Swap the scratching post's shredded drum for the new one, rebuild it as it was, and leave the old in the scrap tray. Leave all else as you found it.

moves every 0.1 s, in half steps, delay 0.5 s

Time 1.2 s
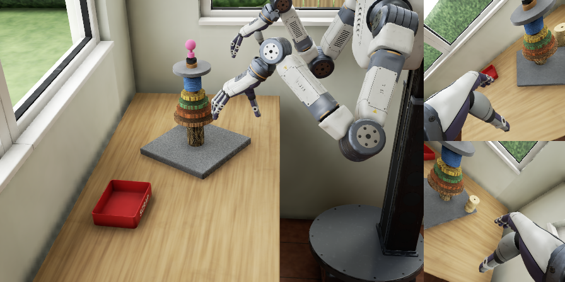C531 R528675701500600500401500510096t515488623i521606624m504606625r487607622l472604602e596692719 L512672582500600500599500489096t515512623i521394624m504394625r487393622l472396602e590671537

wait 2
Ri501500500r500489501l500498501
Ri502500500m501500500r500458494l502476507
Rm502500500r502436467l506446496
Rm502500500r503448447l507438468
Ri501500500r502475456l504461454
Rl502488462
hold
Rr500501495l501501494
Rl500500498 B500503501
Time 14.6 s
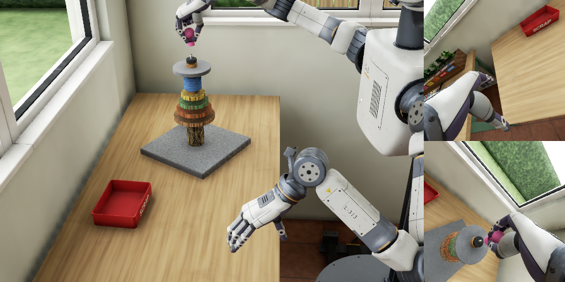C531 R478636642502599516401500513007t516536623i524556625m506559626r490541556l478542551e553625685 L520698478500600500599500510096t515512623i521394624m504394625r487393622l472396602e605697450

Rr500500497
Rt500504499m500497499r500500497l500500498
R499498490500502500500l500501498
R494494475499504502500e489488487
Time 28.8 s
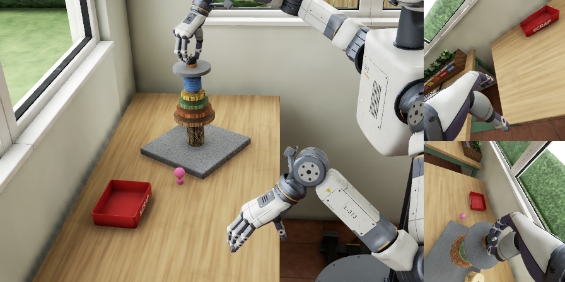C531 R478653643500600500433500425026t515526624i523568625m506567625r490543556l478542551e564624694 L520698479500600500599500510096t515512623i521394624m504394625r487393622l472396602e605697450

R505498503500618500500i500503500l501498503
R503498499499616502500i500502500r501497504l500498506
R498500496499612502500r500499505l500499505
R497500498501608503500t500501500r500500504
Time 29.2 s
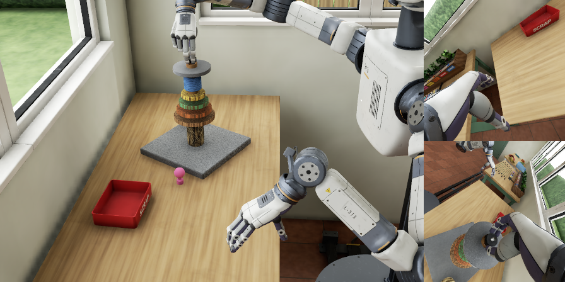C531 R478653642500600500495500400030t516523624i523569625m506568625r490543556l478542551e551625683 L520699478500600500599500510096t515512623i521394624m504394625r487393622l472396602e605697450

R500500500500610500500t500501500r500500504e510472499
R500500500500610500500l501500502
R501500498500616500500r500500502
R498500499502622501500e455452450
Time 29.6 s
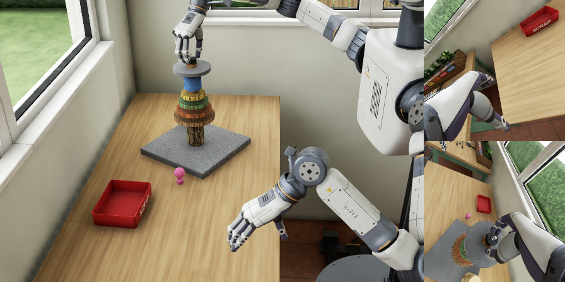C531 R478653643501600500430501428039t515519624i523573625m506574625r490541560l478540554e564625694 L520698479500600500599500510096t515512623i521394624m504394625r487393622l472396602e605697450

R498500499502626501500r500500501
R498498499502626501500
R498500499501626498500e430458411
R500502500499626497500e433456402
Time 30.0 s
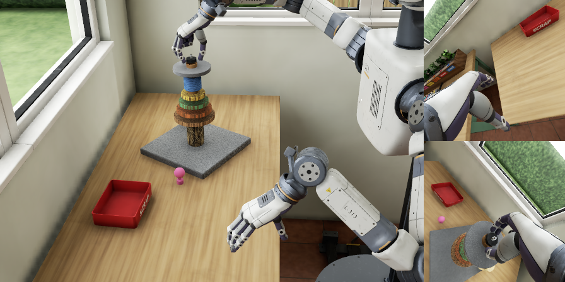C531 R478653643501600500400501492039t515520624i524574625m506574625r490540565l478539558e567620694 L520698479500600500599500510096t515512623i521394624m504394625r487393622l472396602e605697450

R500502500501626498500e442454395
R501500498501626498500t500505500i500496500m501496500e444468394
R501500498501626498500e450470389
R501500498501614498500i500496500e463470390
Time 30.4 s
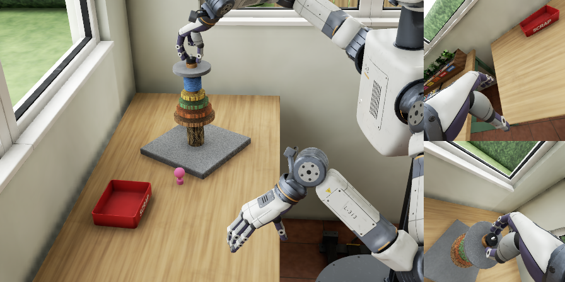C531 R478653643499600500426500567039t515520624i524574625m506574625r490540566l479539560e557612684 L520698478500600500599500510096t515512623i521394624m504394625r487393622l472396602e605697450

R498496499500572500500t500504500i500496500m500496500
R500496500500530500500t501506499i500498500m499498500e493490465
Rt502520494i499491497m499491497r500500497l500500498
R501500503500500500500t503529490i498486496m499487495
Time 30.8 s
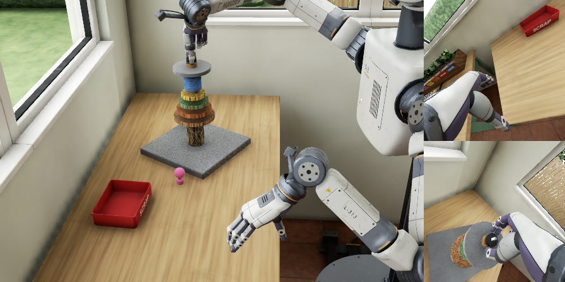C531 R478653643500600500501500600038t515520624i523573625m506573625r490540566l479539560e546604664 L520698479500600500599500510096t515512623i521394624m504394625r487393622l472396602e605697450

Rt503529489r500500497l501500497
R500500500500490500500t502529489i498486496m500488495r500500497l501501497
R499500502500474500500t502527491i499487497m500488496r500500497
R501500503500452500500t501524492i499488497m500489496r500500497l500500498
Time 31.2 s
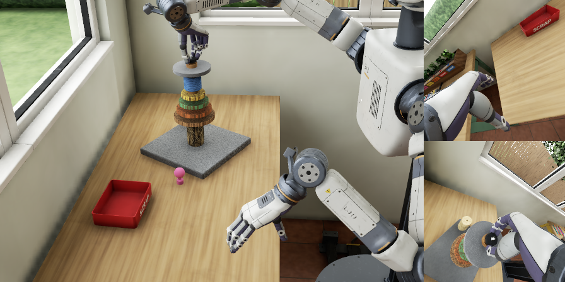C531 R478653642500600500552500585029t515525624i524569625m507569625r490540566l479539560e541600650 L520698478500600500599500510096t515512623i521394624m504394625r487393622l472396602e605697450

R501500503500434500500t501521493i499489497m500490497r500500497l500500498
R499500502500414500500t501517495i499493498m500493498l500500498e546472555
R499500502500394500500t500512497i499495499m500495499r500501497l500501498
R499500502499380502500t501509498i499497499m500497499l500501498e560510603
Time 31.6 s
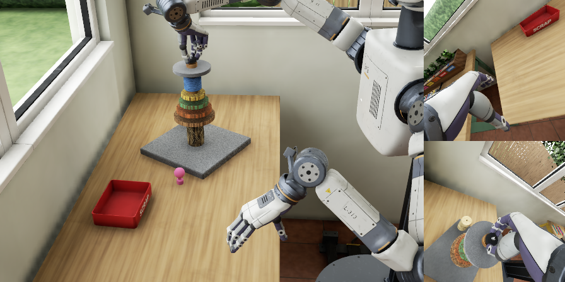C531 R478653642500600500551500586024t516528624i523567625m506567624r490540562l479539556e541600649 L520698478500600500599500510096t515512623i521394624m504394625r487393622l472396602e605697450

R499500502497374501500t501508498i499498499e558544621
R498500503497376501500t501507498m500497499r499501499l500501499
R499500502500376500500t501511497i500495499m500496499l500501499
R500500500501378503500t501518495i499493499m500494498r499502499
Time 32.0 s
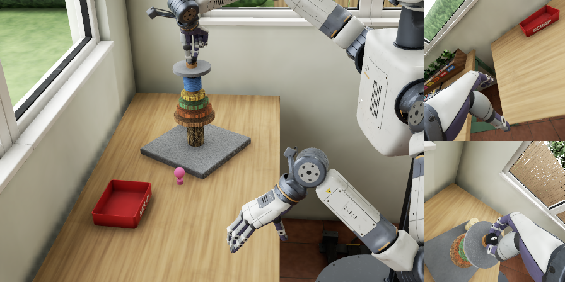C531 R478653642501600500513500599025t515527624i524567625m506567625r490540559l479540554e547596657 L520698478500600500599500510096t515512623i521394624m504394625r487393622l472396602e605697450

R497500501499380502500t501523493i499491498m500492497e556556573
R497500501499384502500t501524493i499490498m500491497
R497500501500388500500t501523493
R497500501498394499500t501521494i499491498m500492497
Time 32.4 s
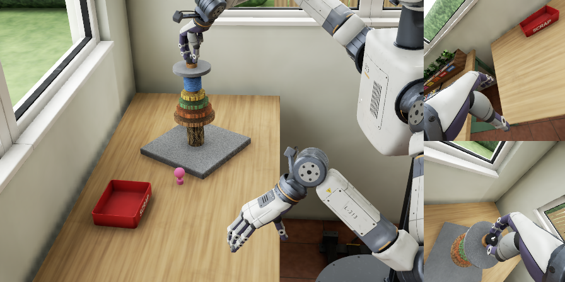C531 R478653643501600499436501577027t515525624i523567625m506567624r490541557l478541552e558601677 L520698479500600500599500510096t515512623i521394624m504394625r487393622l472396602e605697450

R497500501498396499500t500518495i499493498m500493498
R497500501497398501500t500514496i499495498m500495498e472550500
R497500501498392499500t499512497i499496499m500496499e449554484
R497502501498386499500t499510498i499496499m500497499
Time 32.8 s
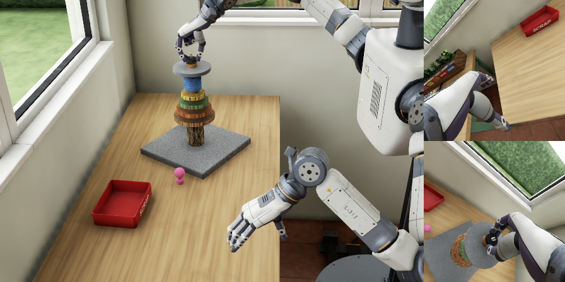C531 R478653643500600500400500507025t515526624i524566625m506567624r490543556l478542551e568612692 L520698479500600500599500510096t515512623i521394624m504394625r487393622l472396602e605697450

R497502498498380499500t499505499i499497499m500498499
R498500496498378499500t499500500i500499500m500499500
R498500496499434497500t499497500i500501500m500502500e452494452
R499502497499520497500t499495500i500503500m500504500
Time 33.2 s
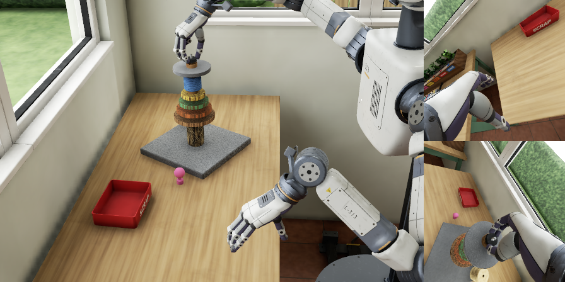C531 R478653643500600501419500441025t515526624i524567625m506567625r490543556l478542551e567621695 L520698478500600500599500510096t515512623i521394624m504394625r487393622l472396602e605697450

R503500499499590497500t499495500i500506500m500506500r500499502l500499502
R506498501498616499500t499495500i500506500r501497504l501497503e578494561
R503498499498618499500t500498500i500503500r500498506l501498505
R500500496500614500500m500501500r500499504l500499503
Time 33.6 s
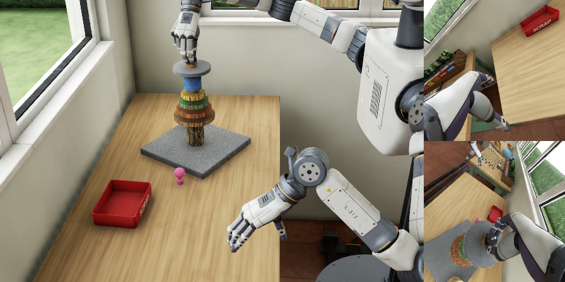C531 R478652643499600501483500401027t516526624i524568625m506568625r490543556l478542551e554626686 L520698478500600500599500510096t515512623i521394624m504394625r487393622l472396602e605697450

R499502495500610500500l500500502
R499500497500608500500r500500502l500500502
R500500500499610502500r500500502e494468487
R498498499500614500500r500500502l501500502
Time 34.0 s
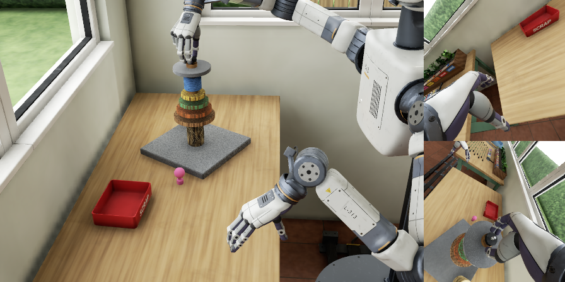C531 R477653643500600501458501409037t515521624i524572625m506572625r490542557l478541552e561625691 L520698479500600500599500510096t515512623i521394624m504394625r487393622l472396602e605697450

R498500499500620500500r500500502l501500502
R498500499500626500500r500500502e442450437
R498500499503628499500r500500502
R497498501503626499500l500500501e431456412
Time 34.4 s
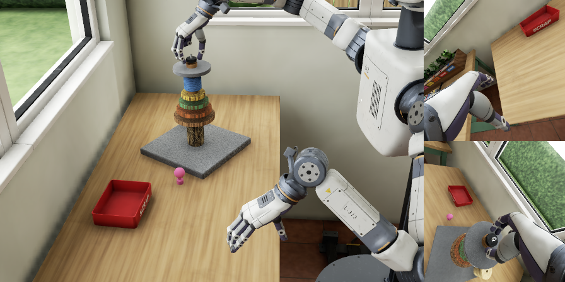C531 R478653643501600500404501471040t515519624i524574625m506574625r490540562l478539556e567622695 L520698478500600500599500510096t515512623i521394624m504394625r487393622l472396602e605697450

R500502500501626498500e432460403
R500502500501624498500e440456397
R501500498501624498500t500505500i500495500m500496500e444464394
R501500498501624498500m500495500e449472390
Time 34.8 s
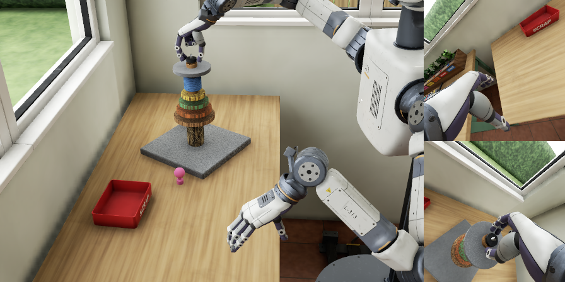C531 R478653643500600499412501547040t515519624i524574625m506574625r490540565l479539559e561614688 L520698479500600500599500510096t515512623i521394624m504394625r487393622l472396602e605697450

R501502498499620497500i500495500e459472385
R498498499500582500500t500504500i500496500m500496500e477476414
Rt500508498i499496499m500496499r500500499l500500499
R502498501500508500500t502522493i498489497m500489496r500500497l501500498
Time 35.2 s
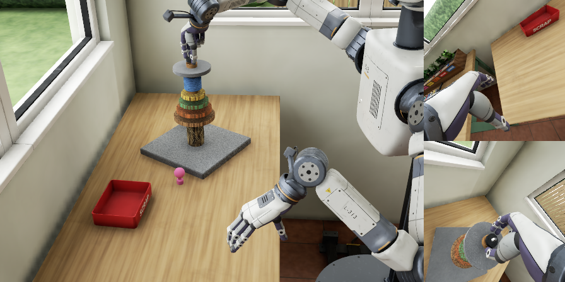C531 R478653643499600500476500597040t515519624i524574625m506574625r490540566l478539560e549606670 L520698479500600500599500510096t515512623i521394624m504394625r487393622l472396602e605697450

Rt503533487i497483494m499483493l501500497
Rt503530489i498485495m499486494r500500497
R500498500500478500500t503528490i499486496m500487495r500500497l501500497
R502498501500434500500t503525492i499487497m500488496r500500497
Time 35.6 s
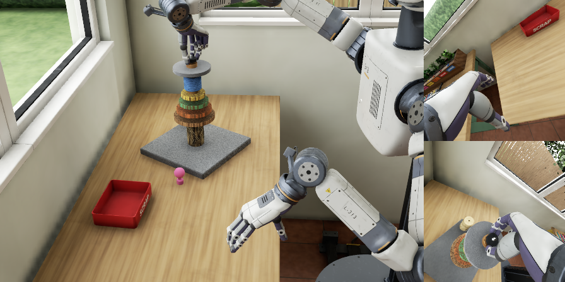C531 R477653643500600500549500587030t515524624i524569625m506570625r490540566l478539560e541600650 L520698478500600500599500510096t515512623i521394624m504394625r487393622l472396602e605697450

R502498501500396500500t503522493i499489497m500490496r500500497l501501498e553464564
R502498501500378500500t502518495i498491498m500492497r500500497l500500498
R502500501500378500500t501513496i499494498m500495498l500500498e562500600
R500500500500376500500t500510498i499495499m501496499r500501497l500500498e557536615
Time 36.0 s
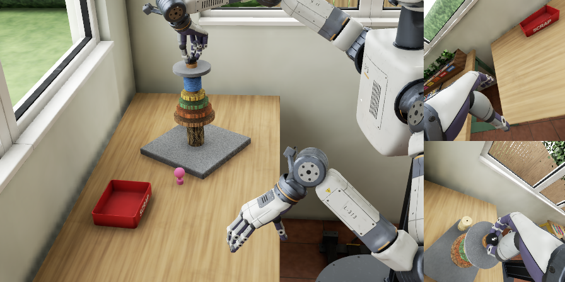C531 R477653643500600500552500585025t515527624i523567625m505567625r490540563l479539557e541600649 L520698478500600500599500510096t515512623i521394624m504394625r487393622l472396602e605697450

R500500500500374500500t499509498i499496499m500497499l500501498e555566622
R499500502497376501500t500511498i499494499m500495499
R499500502497376501500t500513496i499493498m500494498r500501499l500501499
R499500502499376502500t500515496i499492498m500493498l500501499
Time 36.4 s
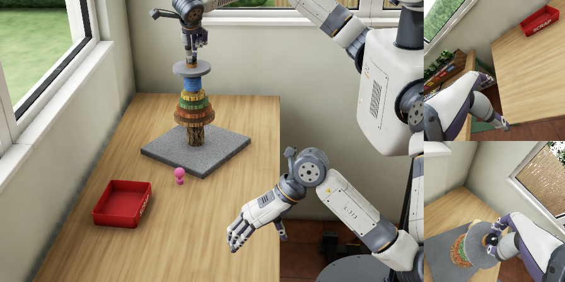C531 R478653643500600500497500600025t516527624i524567625m506567625r490540560l479540554e549595659 L520698478500600500599500510096t515512623i521394624m504394625r487393622l472396602e605697450

R500500500499378502500m500494498r499501499
R499500502499384502500r499501499e531550542
R499500502498390499500r499502499l500501500
R499498502498394499500
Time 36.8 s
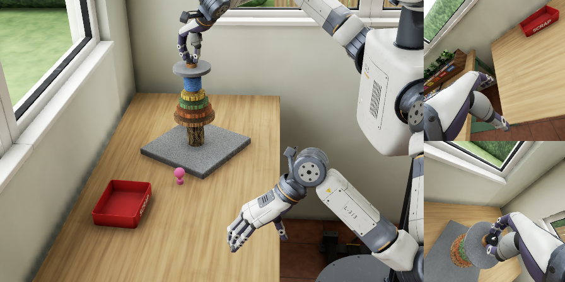C531 R478653642501600500424501565027t516526624i524567625m506568625r490541557l479540552e559605681 L520698479500600500599500510096t515512623i521394624m504394625r487393622l472396602e605697450

R497498501497396501500e476542497
R497498501497390501500e452552483
R497500501498384499500t499513497i499494499m500495499
R497500501498378499500t499506499i500497499m500498499
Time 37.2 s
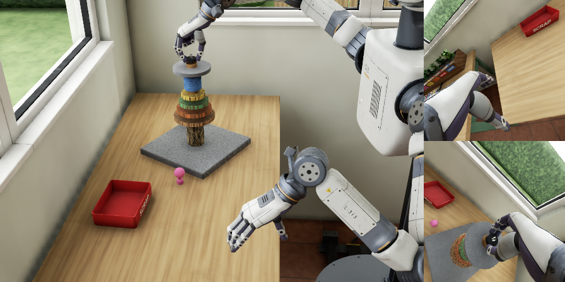C531 R478653642500600500400500499026t516526624i524567625m506567625r490542556l478541551e568616694 L520698479500600500599500510096t515512623i521394624m504394625r487393622l472396602e605697450

R498500499498378499500t499499500i500500499m500501500
R498500499497440498500t499497500i500502500m500502500
R498500499499530497500t499495500i499503500m500504500
R502498501499596497500t499494500i500506500m500506500r500499502l500499501e570496558
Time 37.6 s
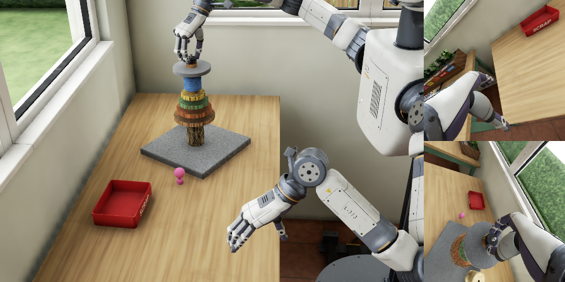C531 R478653643500600501425501434026t516526624i524567625m506567625r489543556l478542551e564624694 L520698478500600500599500510096t515512623i521394624m504394625r487393622l472396602e605697450

R506498501500616500500i500504500r500498506l501498505
R504500498497616501500t499498500r500499504l500499503
R499502495498614499500r501497504l501498505
R498500496498610499500r501498504l500500503
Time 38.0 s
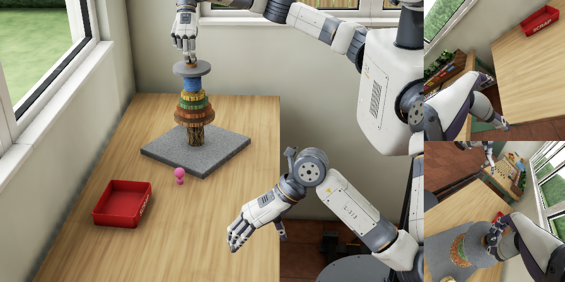C531 R477653643499600500494500400029t517524624i524569625m506568625r489543556l478542551e551627683 L520698478500600500599500510096t515512623i521394624m504394625r487393622l472396602e605697450

R498500499500608500500e510472499
R500500500500610500500r500500502l500500502
R500500500502616501500r499501503l501499502
R498500499500622500500l501499502
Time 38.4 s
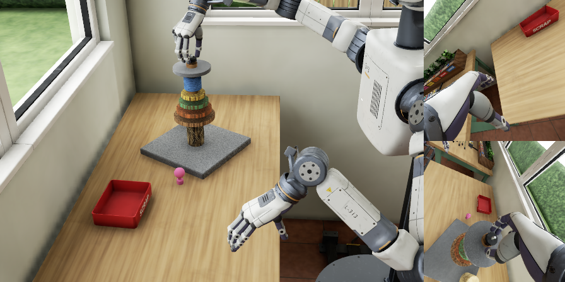C531 R478652643500600501432501426040t515519624i524574625m506574625r490542560l478540554e564626694 L520698479500600500599500510096t515512623i521394624m504394625r487393622l472396602e605697450

R498500499502626501500e442452437
R498500499500626500500
R500498500501626498500
R499502497501626498500e435452403
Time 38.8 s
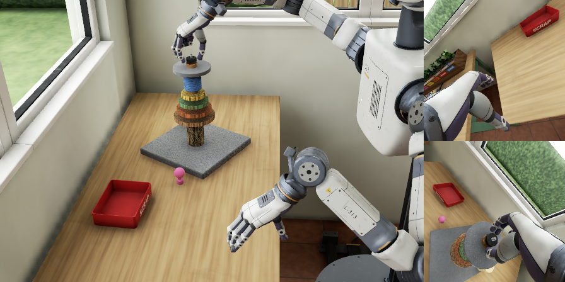C531 R478653643501600500402501481040t515520624i524574625m506574625r491539564l478540557e566622694 L520698479500600500599500510096t515512623i521394624m504394625r487393622l472396602e605697450

R499504497502624497500e447434389
R500500500501626498500t500505500i500495500m501495500e451444387
R502496501501624498500e455464389
R500500500501618498500i500495500m500495500e462472389
